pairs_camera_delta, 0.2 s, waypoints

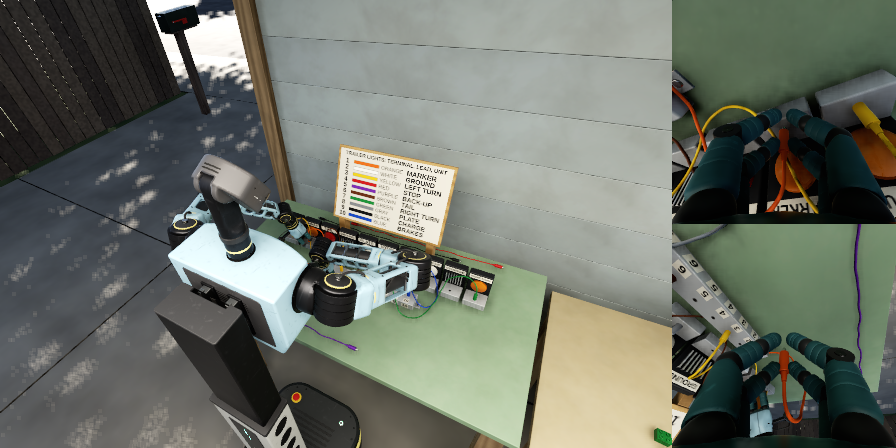R -58 199 1305, -6 53 85, -81 48 -35, 4, tips 19 -10 131, 19 10 131, -19 11 131, -19 -11 131. L -139 74 1598, 33 54 78, -60 -52 61, 4, tips 19 10 131, 19 -10 131, -19 -11 131, -19 11 131. Base. Camera 1154, -9 -75 -66

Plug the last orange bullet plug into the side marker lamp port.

R: position x=+1 y=+0 z=+1 thumb thumb_x=+0 thumb_y=+0 thumb_z=+0 index index_x=+0 index_y=+0 index_z=+0 middle middle_x=+0 middle_y=-30 middle_z=-17 ring ring_x=+0 ring_y=+30 ring_z=-17 | L: position x=-1 y=+6 z=+5 rotation rx=-0.3 ry=-0.2 rz=+0.2 grip=+1 thumb thumb_x=+0 thumb_y=+0 thumb_z=+0 index index_x=+0 index_y=+0 index_z=+0 middle middle_x=+0 middle_y=+29 middle_z=-17 ring ring_x=+0 ring_y=-27 ring_z=-15 | base forward=+0 left=+0 turn_left=+0.0
